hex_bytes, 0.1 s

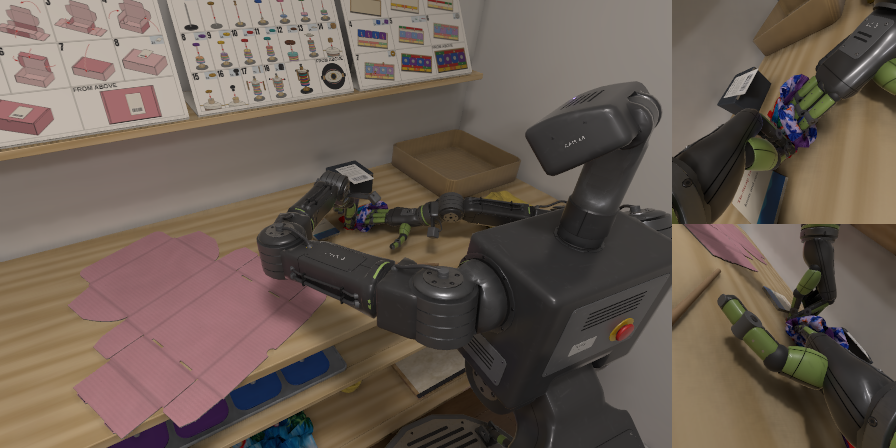R 170 747 1001, -27 95 17, -90 -31 32, 95, tips 120 35 37, 26 139 101, 4 150 106, -18 144 97, -24 37 55. L 55 700 1009, 2 100 6, -30 6 -95, 0, tips 14 -48 123, 23 -46 124, 5 -51 126, -10 -43 56, -22 -42 51. Base. Camera 1466, 1 57 82, 100 -2 0

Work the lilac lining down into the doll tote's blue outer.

800800800800800800022800800800800800800800800800800800800800800800813814801800800800FFF800800800800800800800800800800800800800800800800800800
